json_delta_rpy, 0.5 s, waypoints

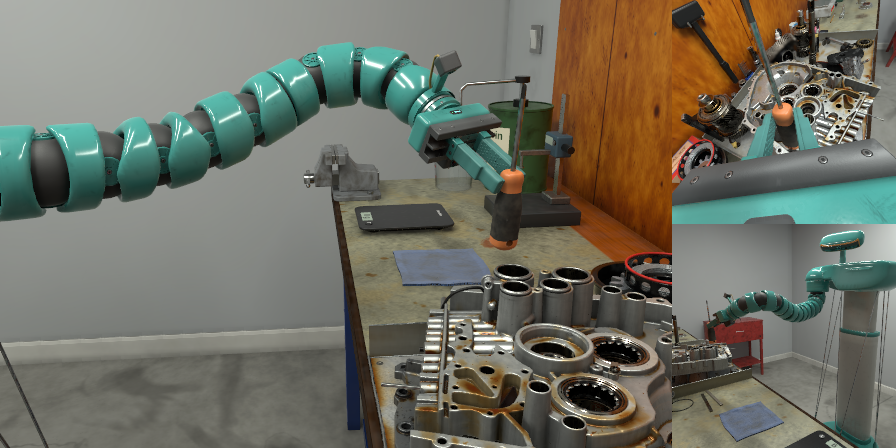R 859 -106 1141, 46 -75 -46, -86 -51 -3, 27. Camera 627 -804 1335, 4 94 -33, 100 -5 -3

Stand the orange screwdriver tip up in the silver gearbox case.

{"arm": {"position": {"x": 4.2, "y": -16.1, "z": 1.5}, "rotation": {"roll": -5.7, "pitch": -1.2, "yaw": 1.1}, "grip": 0.00}}
